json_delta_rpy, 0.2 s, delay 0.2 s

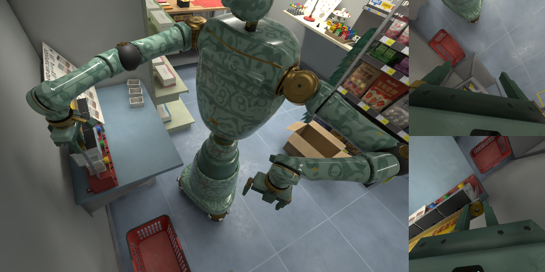R 631 -196 1092, 0 0 -100, 64 77 0, 29. L 295 357 1025, 0 -1 -100, -34 94 -1, 110. Base. Camera 679 347 1680, -52 -37 -77, -68 73 10

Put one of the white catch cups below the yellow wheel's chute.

{"right": {"position": {"x": 0.5, "y": 0.2, "z": 0.0}, "rotation": {"roll": 0.0, "pitch": 0.0, "yaw": -8.3}, "grip": 0.18}}
